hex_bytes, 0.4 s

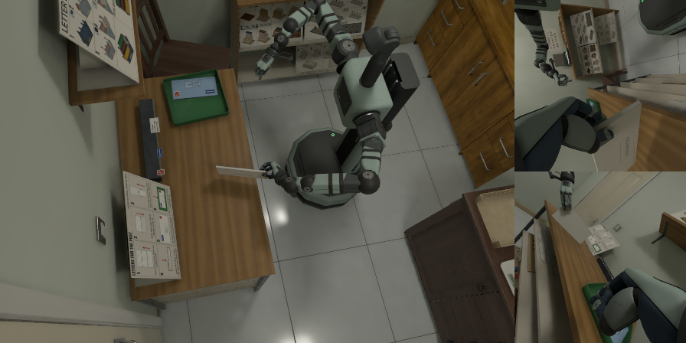R 128 1631 1144, -23 94 -27, -61 -35 -71, 0, tips 18 37 67, 14 40 105, 5 36 62, -8 33 55. L 145 1638 652, -70 72 7, -16 -6 -99, 3, tips 14 -31 103, 20 -47 106, 3 -46 104, -11 -42 102. Base. Camera 2589, 6 93 37, 100 -7 0

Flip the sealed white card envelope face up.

800800800800800800FFF800800800800800800800800800800800800923A407D750889ACF9FFF800800800800800800800800800800800800800800800
